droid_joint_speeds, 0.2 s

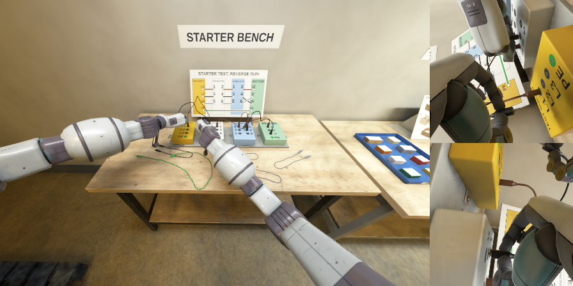R joints 55 7 -41 84 -21 -46 -17, 916 27 86, 78 -45 -43, 57 80 18, 0, tips 23 46 132, 28 71 135, 9 56 79. L joints 90 53 -88 96 1 -18 8, 897 216 154, 90 18 -39, -22 97 -7, 0, tips 26 -44 133, 30 -69 135, 9 -56 79. Torso joints 506. Base. Head 0 43. Camera 179 0 622, 73 0 -68, 0 -100 0

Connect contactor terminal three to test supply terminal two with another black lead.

[-0.05, -0.03, 0.04, -0.05, -0.10, 0.06, 0.09, 1.00, 0.000, 0.000, 0.000, 0.000, 0.000, 0.000, 0.000, 0.000, -0.007, 0.00, -0.01, 0.00, -0.01, 0.00, 0.00, 0.00, 1.00, 0.000, 0.000, 0.000, 0.000, 0.000, 0.000, 0.000, 0.000, 0.000, -0.001, 0.000, 0.000, 0.00, 0.00, 0.00]
